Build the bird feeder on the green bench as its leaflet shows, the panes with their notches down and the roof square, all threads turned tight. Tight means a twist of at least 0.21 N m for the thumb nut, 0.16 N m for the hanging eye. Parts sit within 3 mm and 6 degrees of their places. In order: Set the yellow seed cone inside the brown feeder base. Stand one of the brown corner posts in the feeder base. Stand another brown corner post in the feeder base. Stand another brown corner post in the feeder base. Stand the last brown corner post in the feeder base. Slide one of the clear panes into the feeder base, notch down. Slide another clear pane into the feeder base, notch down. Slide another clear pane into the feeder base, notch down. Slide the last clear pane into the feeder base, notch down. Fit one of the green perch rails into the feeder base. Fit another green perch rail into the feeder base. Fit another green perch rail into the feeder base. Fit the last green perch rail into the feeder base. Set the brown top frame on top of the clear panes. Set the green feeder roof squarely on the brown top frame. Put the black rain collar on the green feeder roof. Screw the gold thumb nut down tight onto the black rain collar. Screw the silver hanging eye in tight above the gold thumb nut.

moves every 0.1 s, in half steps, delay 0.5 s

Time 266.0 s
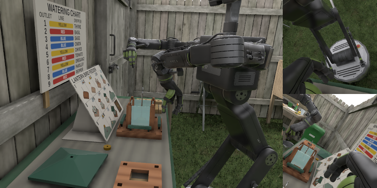C515 R491544583507588452488453412026t515526624i524567625m506567625r490540566l479539560e560515646 L537578469483597484422477442051t515486624i524421626m506420626r490460566l479461560e568509405

L496506455503462497500
L494506454503462497500e533504483
L493506455503462497500e535500483
L490508455503462497500e530502486
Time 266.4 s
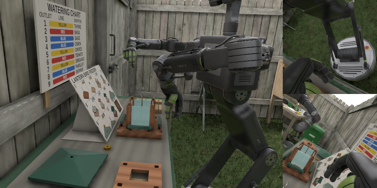C515 R491544583507588452488453412026t515526624i524567625m506567625r490540566l479539560e560515646 L538579461490598481438479424051t515486624i524421626m506420626r490460566l479461560e574510400

L489508457504464498500
L488506456504464498500
L486506454504462498500
L486506454504462498500
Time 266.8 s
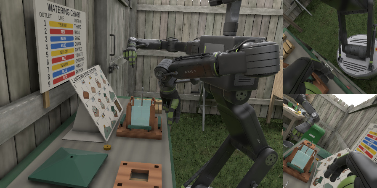C515 R491543583507588452488453412026t515526624i524567625m506567625r490540566l479539560e560515646 L537581451498598482462482409051t515486624i524421626m506420626r490460566l479461560e583512395

L485506456504462498500
L482506456503462500500
L479506456503464500500
L479508456503464500500e508502496
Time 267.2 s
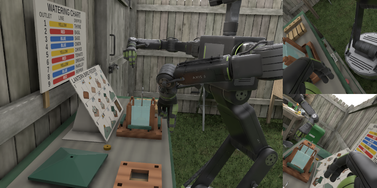C515 R491543583507588452488453412026t515526624i524567625m506567625r490540566l479539560e560515646 L534583441506599485492486401051t515486624i524421626m506420626r490460566l479461560e591513391

L478508455503462500500e508500496
L475506455503462500500e507500498
L473506457504462501500
L471506457504464501500
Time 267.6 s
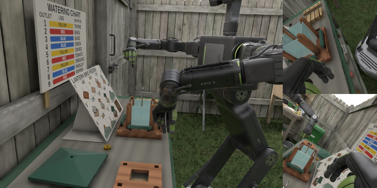C515 R491544583507588452488453412026t515526624i524567625m506567625r490540566l479539560e560515646 L530585431511599490520488403051t515486624i524421626m506420626r490460566l479461560e595515390

L469506456504464501500
L465506458503462503500
L462506458503462503500
L461506459503462503500
